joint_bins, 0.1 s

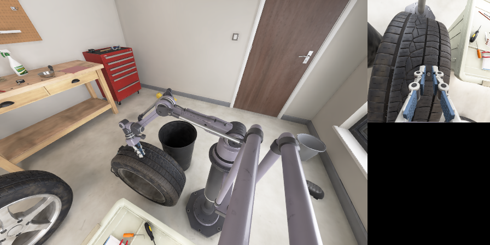R joints -4 78 134 9 113 -6, 515 74 690, -40 11 -91, -18 96 20, 13. Camera 37 403 1396, 33 -69 -64, -90 -43 0

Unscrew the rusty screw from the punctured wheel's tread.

132 124 135 138 122 151 31
